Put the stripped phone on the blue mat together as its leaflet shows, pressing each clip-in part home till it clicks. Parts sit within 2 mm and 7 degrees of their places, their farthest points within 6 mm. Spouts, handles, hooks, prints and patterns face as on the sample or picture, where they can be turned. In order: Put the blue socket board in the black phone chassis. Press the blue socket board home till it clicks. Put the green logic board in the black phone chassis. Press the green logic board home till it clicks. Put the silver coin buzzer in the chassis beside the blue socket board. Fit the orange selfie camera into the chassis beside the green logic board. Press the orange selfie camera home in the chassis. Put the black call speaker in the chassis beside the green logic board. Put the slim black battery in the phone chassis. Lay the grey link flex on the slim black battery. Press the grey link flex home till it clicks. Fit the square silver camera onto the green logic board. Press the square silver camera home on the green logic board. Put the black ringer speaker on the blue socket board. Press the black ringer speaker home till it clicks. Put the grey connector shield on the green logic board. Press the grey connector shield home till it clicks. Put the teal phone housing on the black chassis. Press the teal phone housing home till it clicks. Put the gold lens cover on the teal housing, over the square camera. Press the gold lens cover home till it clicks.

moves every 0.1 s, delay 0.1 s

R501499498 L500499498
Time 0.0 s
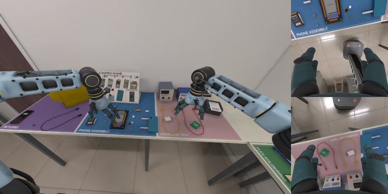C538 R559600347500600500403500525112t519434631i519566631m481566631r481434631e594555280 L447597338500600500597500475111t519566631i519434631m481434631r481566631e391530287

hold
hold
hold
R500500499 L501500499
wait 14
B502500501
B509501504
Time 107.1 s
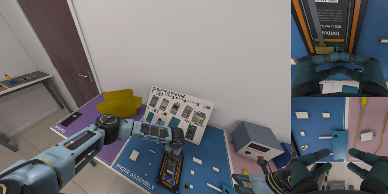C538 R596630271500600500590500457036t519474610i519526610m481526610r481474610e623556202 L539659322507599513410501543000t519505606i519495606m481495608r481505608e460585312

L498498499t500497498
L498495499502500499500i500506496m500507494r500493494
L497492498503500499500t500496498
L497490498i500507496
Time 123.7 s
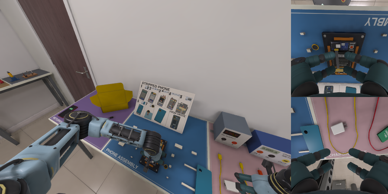C538 R601631271499600499579501439036t519474610i519526610m481526610r481474610e622555200 L507646313508599515410501543023t518520609i519481609m481481609r481519609e425579314

R543508497498557501500 L415450500495500503500e417463472
R545509497499559501500 L408463500495500503500e415465457
R546509496499560502500 L406478500495500504500t500499500i500501500m500501500r500499500e417470444
R546509496500561502500 L406489500494500504500e425472434
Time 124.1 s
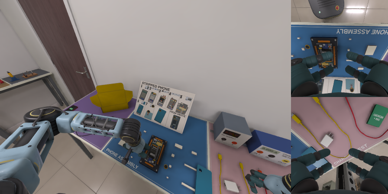C538 R614634270496600499531500405036t519474610i519526610m481526610r481474610e622554198 L482632313506599510410501544025t518521609i519479609m481479609r481521609e399568304

R546509496500561502500 L406496500494500504500
R546509496500561502500 L406499500494500504500
R546509496501560502500 L409500500495499503500
R546509496501560501500e501504501 L415500500495499503500
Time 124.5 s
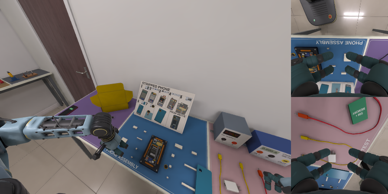C538 R629637269493600502467500406036t519474610i519526610m481526610r481474610e622554198 L454630314503600505410501544023t518520609i519480609m481480609r481520609e381561280

R546509497502560501500e501505502 L433500499
R546509497502560501500e501505502 L453500499497500502500
R546510497502560501500 L473500499
R546510497502560500500
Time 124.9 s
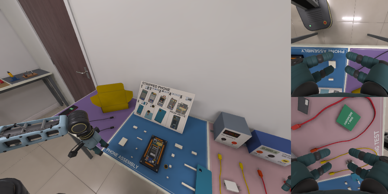C538 R643640269494600508417500444036t519474610i519526610m481526610r481474610e622555199 L435630314502600501410501543023t518520609i519480609m481480609r481520609e376557266

R545510496502561500500
R545509496503561499500 L498500499500500501500
R545508496503561499500
R545508496503560499500 L499500499
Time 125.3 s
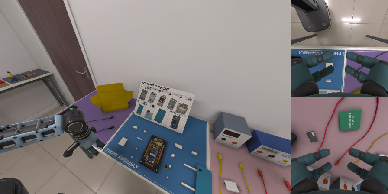C538 R657643268500599512400499505036t519474610i519526610m481526610r481474610e623556202 L432630314501600500410501543023t518520609i519480609m481480609r481520609e376557265

R545509497502560498500
R545509498502560498500
R543509497502559497500
R542509497502557497500
